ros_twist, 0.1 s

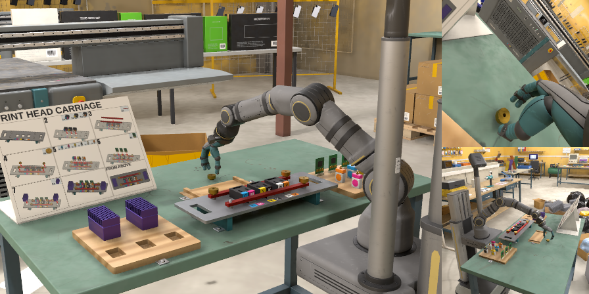R 652 115 857, -1 -1 -100, 100 1 -1, 43, tips 12 12 104, 20 67 105, 5 67 105. Base. Camera -778 1049 1390, 80 -54 -26, -56 -83 -1

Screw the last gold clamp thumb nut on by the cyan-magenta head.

twist: {linear: {x: 0.000, y: 0.000, z: 0.000}, angular: {x: 0.00, y: 0.00, z: 0.00}}
gripper: {position: 0.043}
thumb: {thumb_x: 0.000, thumb_y: 0.000, thumb_z: 0.000}
index: {index_x: 0.000, index_y: 0.000, index_z: 0.000}
middle: {middle_x: 0.000, middle_y: 0.000, middle_z: 0.000}
cmd_vel: {linear: {x: 0.000, y: 0.000}, angular: {z: 0.00}}
